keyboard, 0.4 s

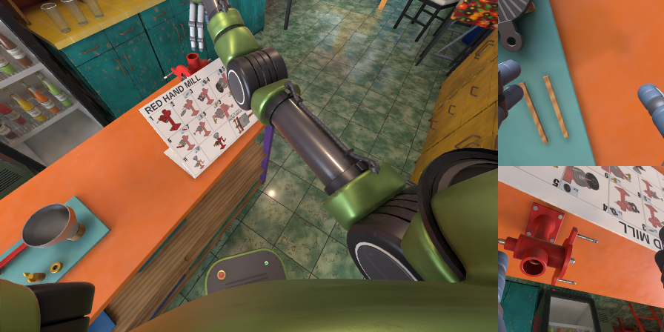R -141 323 665, -7 99 -11, -13 -11 -99, 126, tips 0 -75 146, 12 74 147, -12 74 147. L -924 574 -140, -20 98 -5, -58 -8 81, 102, tips 0 60 145, 12 -59 146, -12 -59 146. Base. Camera 673, 0 86 50, 100 0 0

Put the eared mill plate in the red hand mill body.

L> a11 f14 s76 i4 q25 l7
